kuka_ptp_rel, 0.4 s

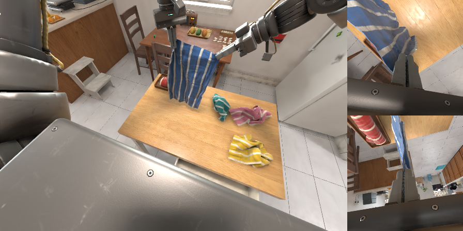R joints 100 17 -79 76 -64 26 71, 601 23 1260, 0 71 -71, -100 0 0, 2. L joints 136 16 -142 81 -50 52 -170, 600 221 1264, 0 -14 -99, -57 81 -11, 2. Torso joints 837. Base. Camera 115 26 1519, 50 20 -84, 37 -93 0

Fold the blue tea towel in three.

R: GRIP(0.2)
L: GRIP(1.7)
